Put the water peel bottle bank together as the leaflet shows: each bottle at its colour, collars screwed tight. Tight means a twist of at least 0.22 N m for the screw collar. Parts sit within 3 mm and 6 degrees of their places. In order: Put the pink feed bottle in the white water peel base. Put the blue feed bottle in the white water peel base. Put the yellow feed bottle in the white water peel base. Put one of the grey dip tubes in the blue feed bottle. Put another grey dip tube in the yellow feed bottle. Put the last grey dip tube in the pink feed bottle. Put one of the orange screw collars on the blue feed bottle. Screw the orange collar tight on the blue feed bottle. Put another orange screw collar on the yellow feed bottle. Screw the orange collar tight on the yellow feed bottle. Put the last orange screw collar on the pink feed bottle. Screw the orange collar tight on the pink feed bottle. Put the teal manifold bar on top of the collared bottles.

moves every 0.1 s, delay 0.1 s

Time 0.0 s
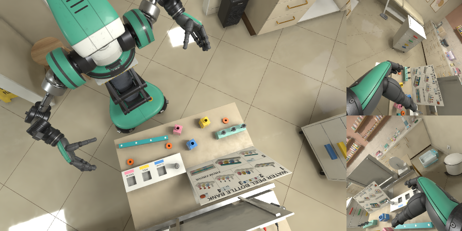C574 R417696264594533506496528404096t515488623i521606624m504606625r487607622l472604602e323737315 L524666369514534407415456471096t515512623i521394624m504394625r487393622l472396602e491673483

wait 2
Ri501500500r500489501l500498501
Ri502500500m501500500r500458494l502476507
Ri502500500m502500500r502437467l506446496
Rr503451448l507440468
Rl505463455
Rl501490466
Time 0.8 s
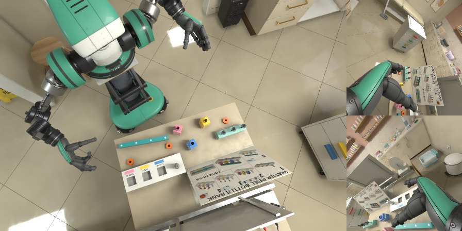C574 R417696264594533506496528404096t515488623i523605624m506606625r489542590l477549597e323737315 L524666369514534407415456471096t515512623i521394624m504394625r487393622l472396602e491673483

Rl500500486
Rr500500495l500501494
hold
R502499502501499499500
R506499505502497497500
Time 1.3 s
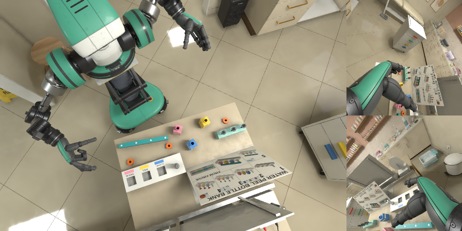C574 R417696264594533505496528404096t515488623i523606624m506606625r490540567l479539560e323737315 L524666369514534407415456471096t515512623i521394624m504394625r487393622l472396602e491673483

R511498509504495495500e502501499
R515496512506493493500e502500498
R517494516508491491500e503501498
R519493519510489488500e505503498
R522490523512487486500e505504498
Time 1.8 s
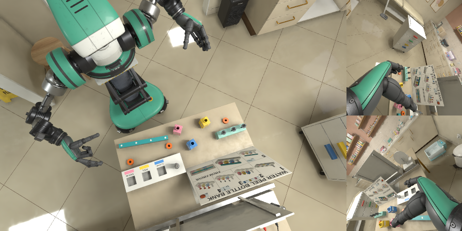C574 R424694270596521519510537408096t515488623i523606624m506606625r490540566l479539560e325737314 L524666369514534407415456471096t515512623i521394624m504394625r487393622l472396602e491673483

R523487525514486485500e506503497
R522483528517485483500e508503496
R521479529520483481500e508504496
R519476529523482480500e509505495
R516472527526482480500e510504495
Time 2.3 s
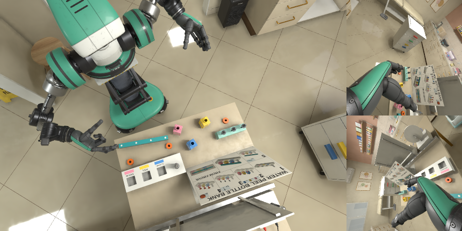C574 R434686283590488542542552425096t515488623i523606624m506606625r490540566l479539560e327739313 L524666369514534407415456471096t515512623i521394624m504394625r487393622l472396602e492673483

R513469524530482479500e511505495
R510466519533482479500e512504495
R507467512536482480500e513505495
R505467504540482481500e513504494
R506470495543482483500e514503494
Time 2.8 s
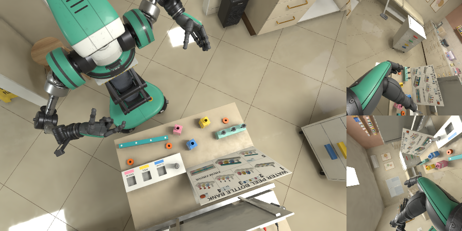C574 R440668294562435545578557475096t515488623i523606624m506606625r490540566l479539560e333740310 L524666369514534407415456471096t515512623i521394624m504394625r487393622l472396602e491673483

R508475487546482486500e515503493
R511482479548482489500e515502493
R516493473551482491500e515503493
R522502469552483494500e516502494
R528514467553483498500e516501494
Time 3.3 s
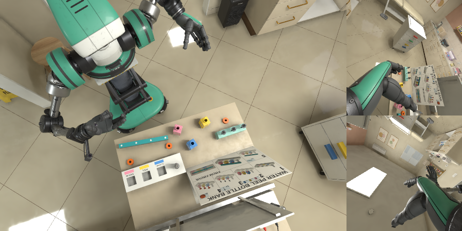C574 R444656284535407491587529540096t515488623i523606624m506606625r490540566l479539560e340741306 L524666369514534407415456471096t515512623i521394624m504394625r487393622l472396602e492673483

R534524468553483502500e517500494
R541535471553484505500
R545542476551485508500
R548548485549485511500e523499492
R550550494547485513500e526499492
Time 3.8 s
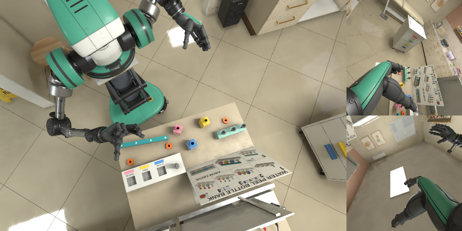C574 R462671267549448430571478567096t515488623i523606624m506606625r490540566l479539560e350742303 L524666369514534407415456471096t515512623i521394624m504394625r487393622l472396602e491673483

R551552506545484516500e530498493
R550551516541483519500e532496494
R548549527536481522500e535494494
R546546537531480524500e538492494
R541542543525479527500e541488495
